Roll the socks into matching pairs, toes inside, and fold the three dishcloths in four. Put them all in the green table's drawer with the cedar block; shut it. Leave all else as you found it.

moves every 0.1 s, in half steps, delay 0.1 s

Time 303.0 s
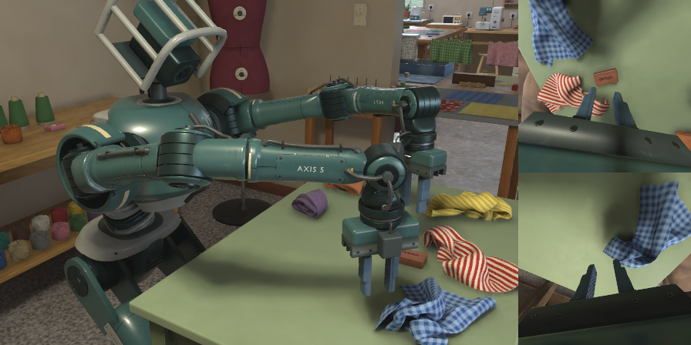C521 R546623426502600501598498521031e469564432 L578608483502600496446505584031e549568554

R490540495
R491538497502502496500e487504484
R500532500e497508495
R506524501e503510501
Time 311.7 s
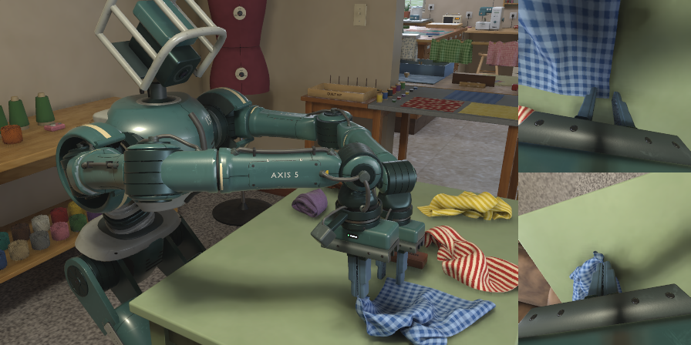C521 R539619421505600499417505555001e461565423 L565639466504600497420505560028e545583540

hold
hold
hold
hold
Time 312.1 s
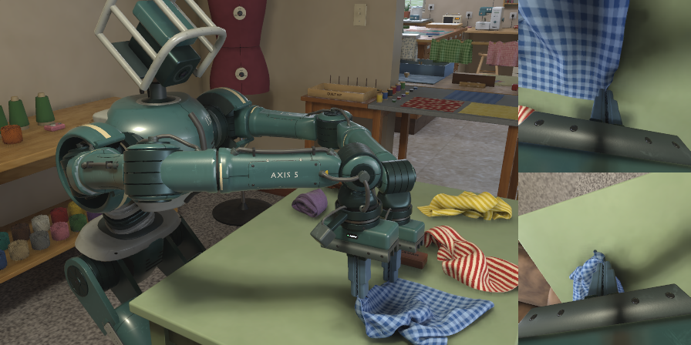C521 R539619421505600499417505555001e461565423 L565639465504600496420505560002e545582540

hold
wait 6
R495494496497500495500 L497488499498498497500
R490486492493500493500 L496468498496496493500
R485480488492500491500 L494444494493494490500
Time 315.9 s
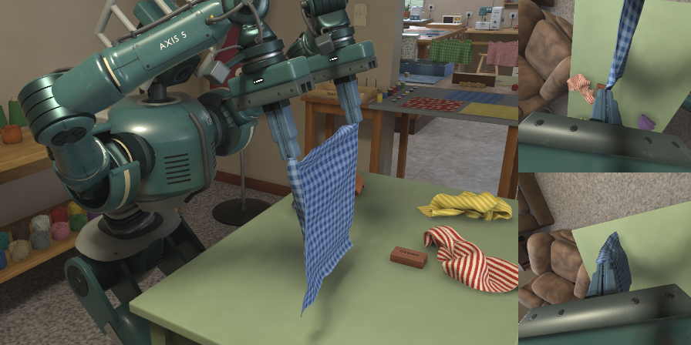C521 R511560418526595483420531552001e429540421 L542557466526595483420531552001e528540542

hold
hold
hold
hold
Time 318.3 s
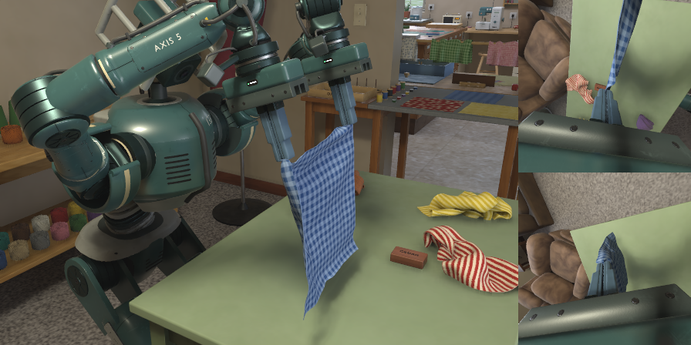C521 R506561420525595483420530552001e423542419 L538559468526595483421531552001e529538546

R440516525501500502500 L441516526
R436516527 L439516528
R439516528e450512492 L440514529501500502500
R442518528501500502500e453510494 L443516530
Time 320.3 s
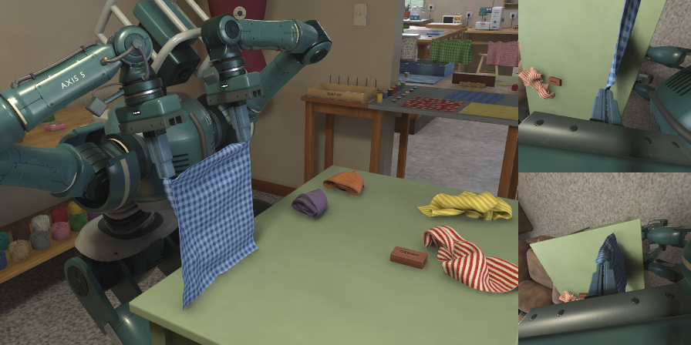C521 R461577446521597486419525553001e393556414 L492575494520597487419524553001e531534557

R520522487 L520522487
R522522486 L522524486
R523524485501500502500 L522526486e508510497
R525528484 L523528485500500500500e508512497
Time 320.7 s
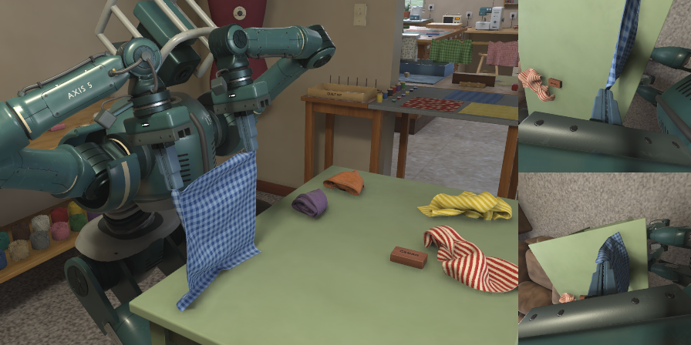C521 R465582443520597487419524553001e395557413 L497580492520597487419524553001e533536557

R529532481e508502497 L529532481501500502500e511516495
R532534479 L532534479e516522492
R535534477501500502500 L535536477501500502500e516524492
R537536476 L537536476
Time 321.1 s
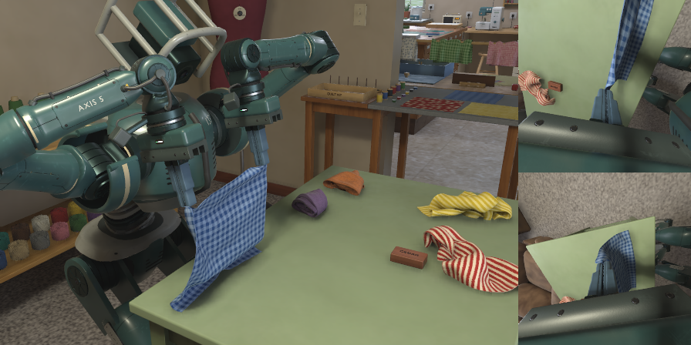C521 R471589439519597487419523553001e397558412 L503587488519597487419523554001e536541555

R537538473 L539538475
R540538474500500500500 L539538475501500502500
R539536475501500502500 L539538475
R539536475 L539538475501500502500
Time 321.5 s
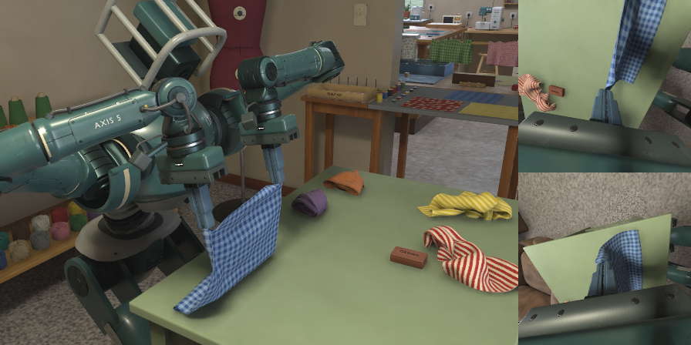C521 R479597434518598488418521554001e402559410 L511595482518598488418521554001e539546553

R537536473501500502500 L536536474501500502500
R539536475501500502500 L537536476501500502500
R540538474501500502500 L539538475501500502500
R540538474501500502500e532498498 L540540474502500503500
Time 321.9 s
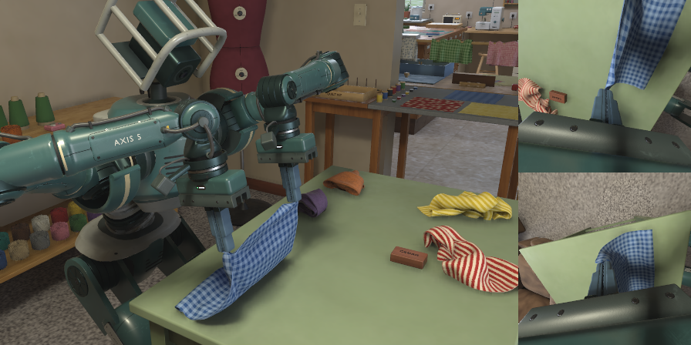C521 R487605428516598489418519554001e408560409 L519603477516598490418519554001e541552551

R542538473502500503500 L540540474
R540536474 L539538475502500503500
R539534475501500502500 L537534476
R534532475501500502500 L535532477501500504500
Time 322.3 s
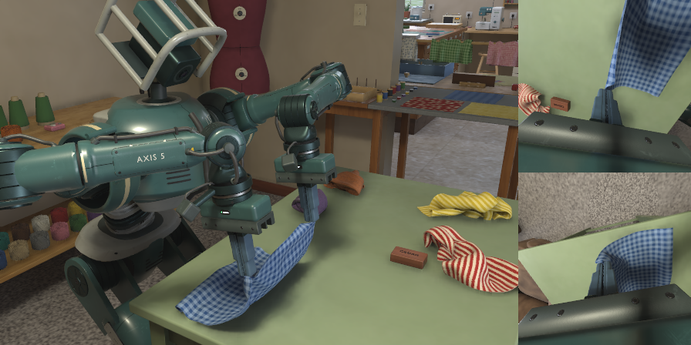C521 R496613423514599491417517554001e416561409 L527611471514599491418516554001e543558547

R530528480502500503500 L530528480
R523522485 L525524484501500502500
R513512491501500502500 L513514491
R505504497
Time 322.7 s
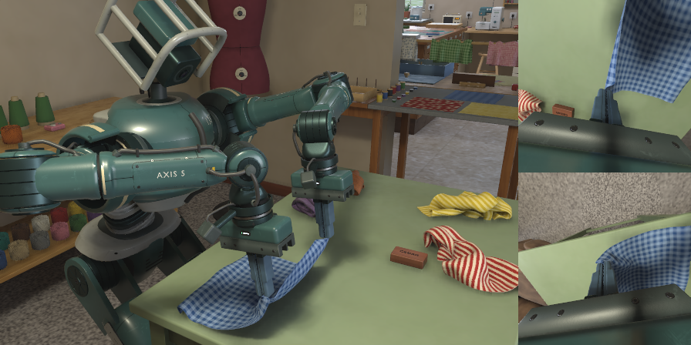C521 R501619419512599492417514554001e421562409 L533617468512599492417514554001e543562545

hold
L500500500
hold
R498500501 L498500501501500502500
R489500505501500502500 L490500507502500503500
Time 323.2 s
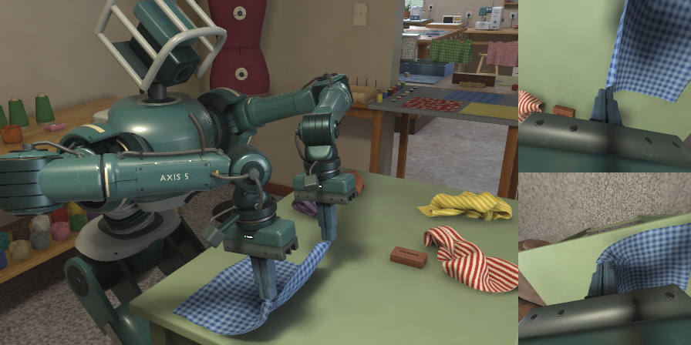C521 R502619419511599492417514554001e421562409 L533617468512599492417514554001e543562545

R479500511502500503500 L482500512502500503500
R470500517502500503500 L476498518502500503500
R465500520502500503500e477496501 L471498521503500505500
R464498521502500503500 L468500523503500505500
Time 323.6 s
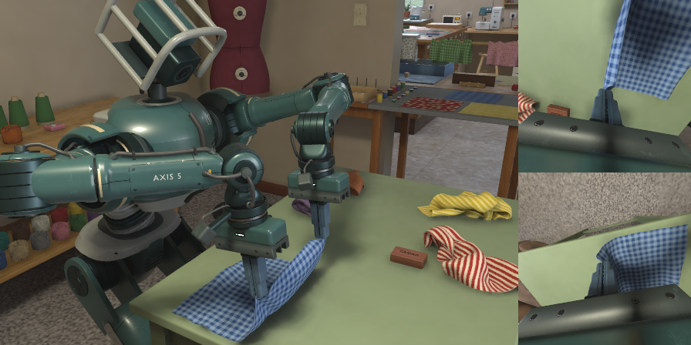C521 R496619422509599494417511554001e417562408 L528617471509599494417511555001e544562547

R462500522503500505500 L466500525503500505500
R459500522503500505500 L466498525
R461502521503500505500 L468500523505500504500
R462504522503500505500 L468504523506500506500e499490506
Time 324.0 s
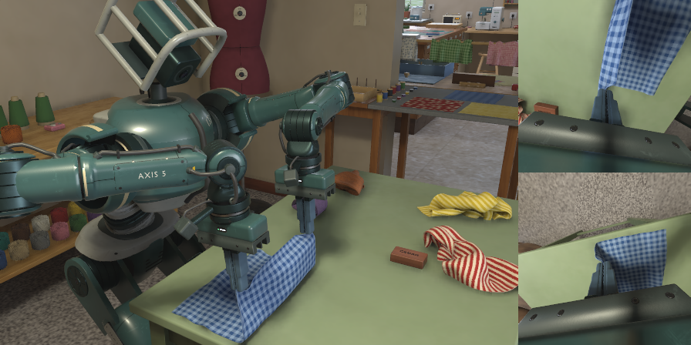C521 R488619427506600496417508555001e412563408 L521617476506600496417508555001e544561549

R462508522504500507500 L468508523504498507500e502496506
R462514522504500507500 L468514523503498505500e504502507
R464520521504500507500 L468520523504500507500
R464524521504500507500 L468524523504500507500
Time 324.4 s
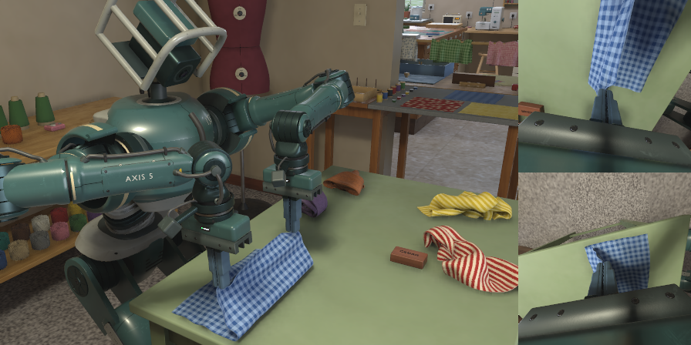C521 R480621431502600499417503555001e407565408 L514619481502600498416502555001e545561550

R464526521503500508500 L469524522504500507500
R465526520503500508500 L471526521506500506500
R469526518504500507500 L473526520506500506500
R470526517503500505500 L473524520503500505500
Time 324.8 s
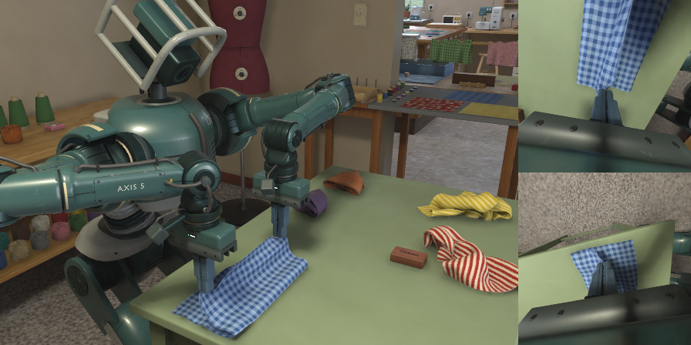C521 R473627436497600502417497555001e404568407 L508625485497600502416497554001e546564549

R472524516503500505500 L476522518503500505500
R474524515 L478524517503500505500
R474526515503500505500 L477526515503500505500
R475526514e492504503 L478526514502500503500
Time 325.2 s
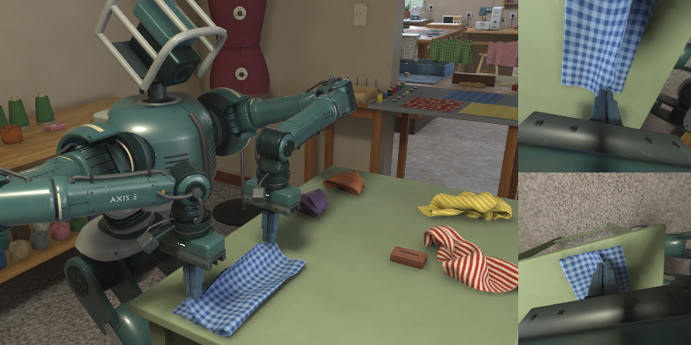C521 R467632439495600504417493555001e401571407 L503630488494600503416493554001e547566549

R479524511501500504500 L483524514504500502500
R482520512503498505500 L484522513505500504500
R483516511503498505500 L488516510
R489510505 L493510504
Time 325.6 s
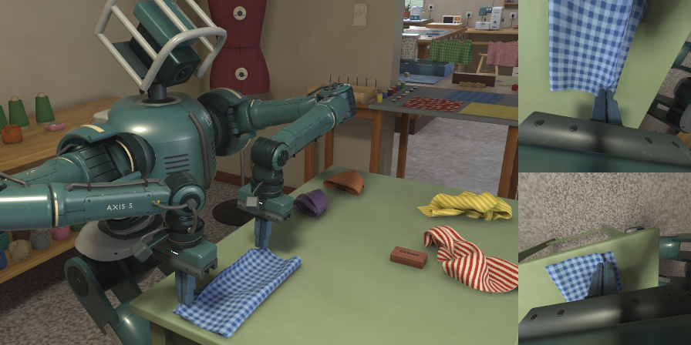C521 R463636442492600506417490554001e400572407 L499634491491599505417490554001e547569549

L498504501501500502500
hold
hold
hold
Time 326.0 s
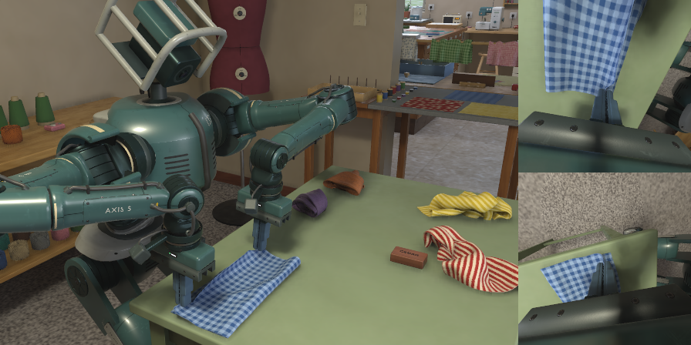C521 R463637442492599506417490554001e399572407 L499635491490599506417489554001e547569549

R496506501 L499506503
R491512504500500500516 L499512503499500498515
R492510503 L499510503
hold
hold
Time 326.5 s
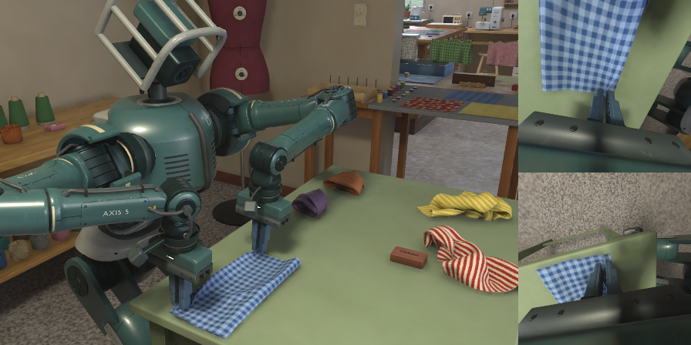C521 R461639443492599506417490554016e398573407 L498637492491599505417490554015e547570549

R500498500500500500517 L500498500502500499517
hold
R500494500500500500511 L499494498500500500512
R498480501 L500482500
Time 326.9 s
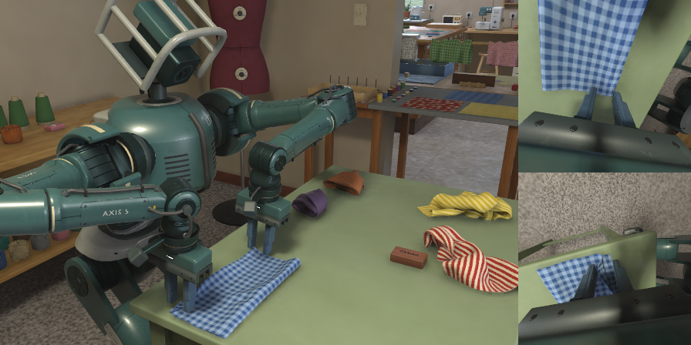C521 R461638443492599506417490554037e398573407 L498636492492599506417490554037e547570548

R497464502500500500503 L499468503500500500503
R497456502 L497456507
R497458502498502501500 L500452507500502500500
R501468504498516501500 L507458510499504498500
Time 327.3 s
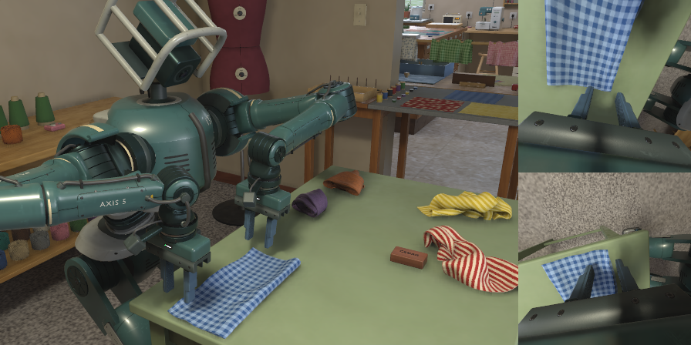C521 R461631443492600506417490554039e397572408 L498629492491599506417490554040e547566550

R507480507498530501500 L514464510499506498500e500476519
R515488512497538499500 L522468512498508497500
R521490517497540499500 L532470513498508497497
R528492525496540501500 L540472517498510497500
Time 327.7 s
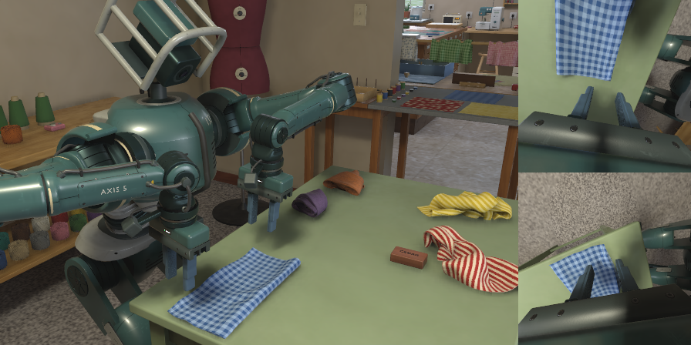C521 R463627445493600505430492571039e400569408 L502621495494600505419492558040e547562555

R534492530496538501500e549462502 L545472518498510497500
R537492535497538499500 L552474521497508495500
R541492538497540499500 L557474522497508495500
R545494540497540499500 L561476525498508497500
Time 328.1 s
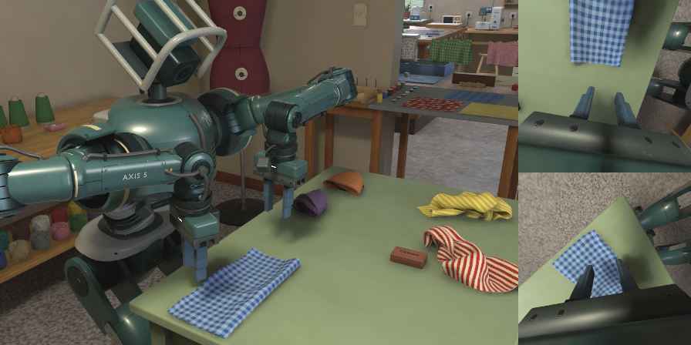C521 R470625451495600503453495588039e412561409 L512616499497600503423496563037e549561565

R548494545497540499500 L567476526498508497497
R549494547497538499500 L568476527498508497500
R551494546497538499500e575462528 L570476526497510495500
R552496547497538499500 L568480525497510495500
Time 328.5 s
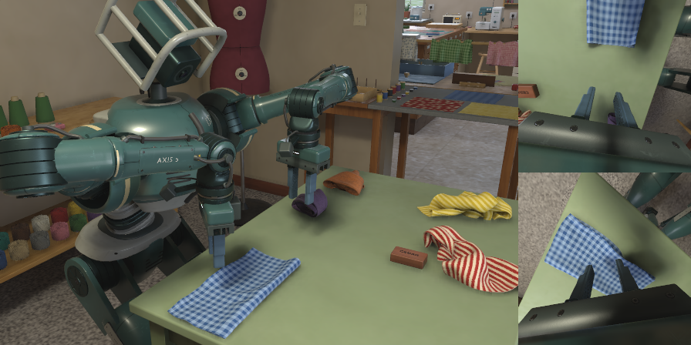C521 R480624461496600502480498598039e428554413 L525610504499600501427499568034e551562576

R552496547497540499500 L570480526497508495500
R551496546497540499500 L567480526498508497500e498500542
R550496544497540499503 L567482526498508497500e497498535
R547496543497538499500 L563482524497508495497
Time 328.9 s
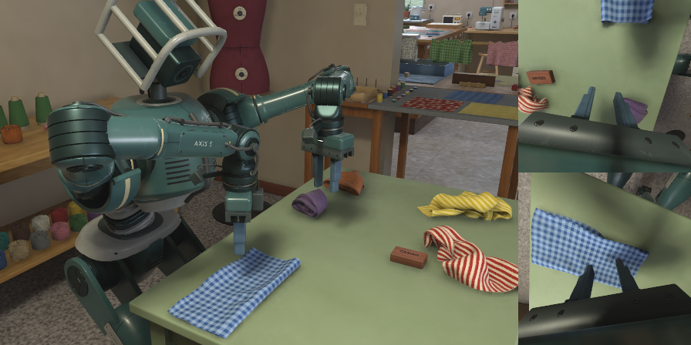C521 R491623470497600500509501600039e442548421 L540606510502600499432502573034e551562585

R545496540497538499500 L562484522498508494500
R540496536497538499500 L554484520499510496500
R538496533494540499500 L550486518498510497500
R533496529494538499500e533478540 L544488517497508495500
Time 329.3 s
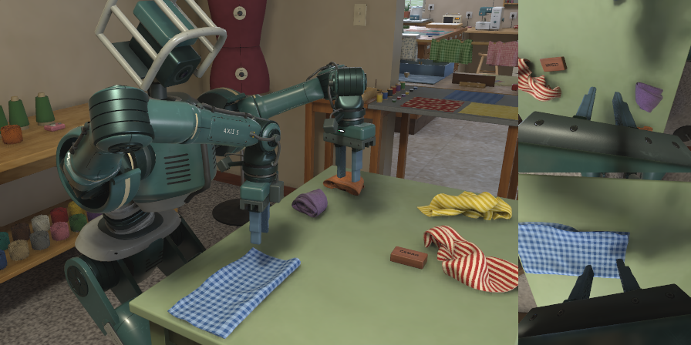C521 R500622479497600498536503593042e453544429 L552602514505600497437505577031e550563590

R524498522497536499500e525482534 L535490513497508495500
R513500513499522498500 L519492507
R505500504500508500500
hold
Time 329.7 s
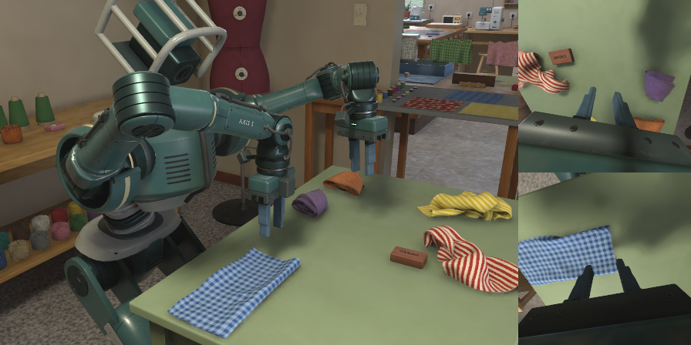C521 R505622483497600495555505584042e457542434 L558601517507600495440508580031e550564592

L500500500
R500502500
R501520502
R502540503500500500497
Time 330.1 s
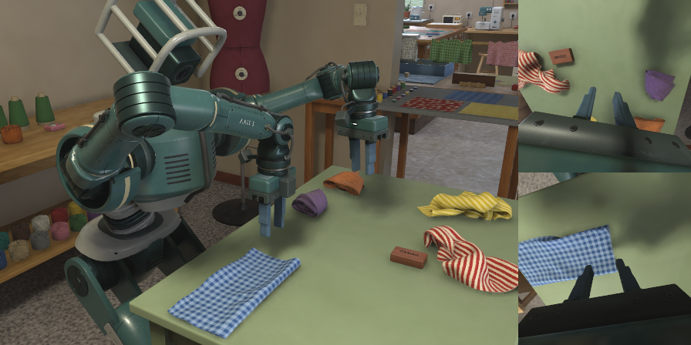C521 R505622483497600496555505584042e457542434 L558601517507600495440508580031e550564592

R503556505
R504562507
R504556507
R502548503e520516509
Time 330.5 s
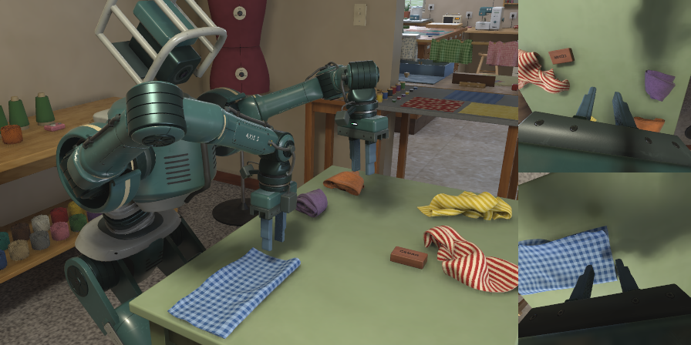C521 R506634484497600496555505584039e463548435 L558601517507600495440508580031e550564592

R503534501
R500524500
R500516500
R500510500
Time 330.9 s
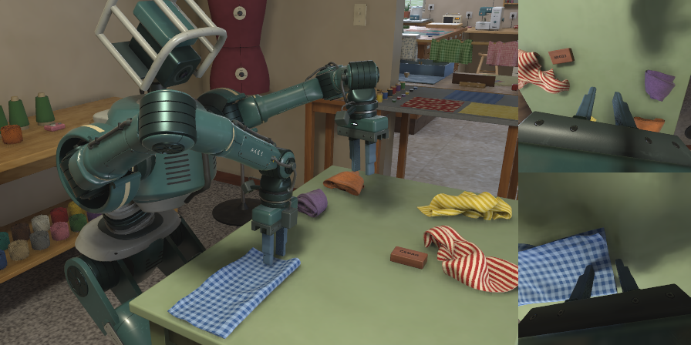C521 R506641484497600496554505584039e465550436 L558601517507600495440508580031e550564592

hold
hold
R500504500500500500460
hold
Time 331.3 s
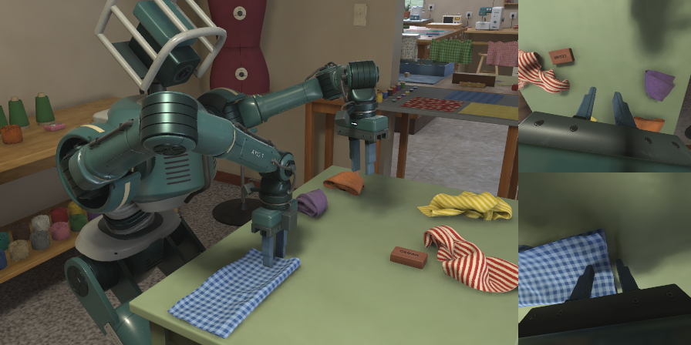C521 R506641484497600495555506584039e465550436 L558601517507600495440508580031e550564592

hold
hold
R500506500
hold
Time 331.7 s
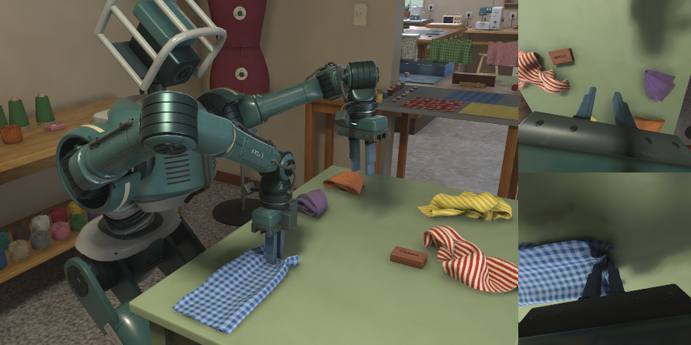C521 R506641484497600495554506584004e465549436 L558601517507600495440508580031e550564592

hold
hold
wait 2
R496492493502500499500
R490474485503500498500
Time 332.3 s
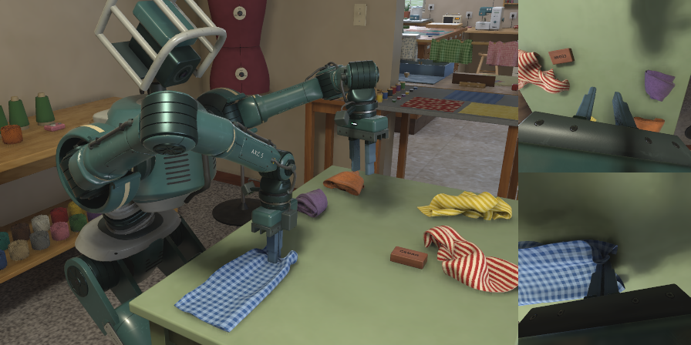C521 R506641484497600495554506584002e464549435 L558601517507600495440508580031e550564592

R486456478505500497500
R483450478505500497500
R484452479505500497500e454478477
R486460483
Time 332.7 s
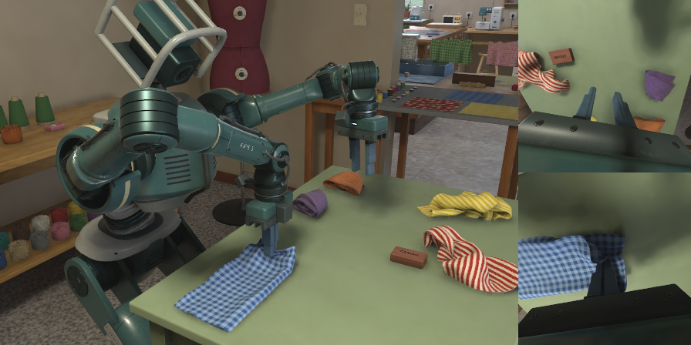C521 R503632480499600499555501584002e455546429 L558601517507600495440508580031e550564592

R493476490502500499500
hold
hold
hold
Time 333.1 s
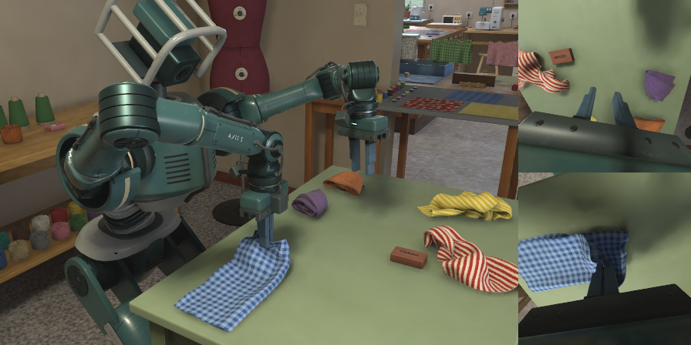C521 R501628478500600500555500584002e452544428 L558601517507600495440508580031e550564592

hold
R505512508505500497500
R514526517508500495500
R518534524510500493500
R521536529512500492500
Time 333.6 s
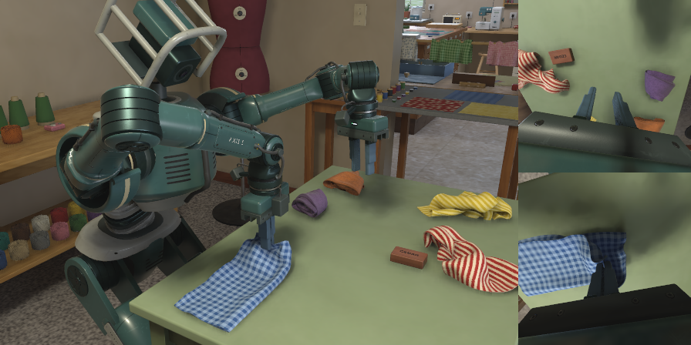C521 R503631480502600504555495584002e455547428 L558601517507600495440508580031e550564592

R519530526512500492500
R515522519510500493520
R509510511
R505502504503500498539
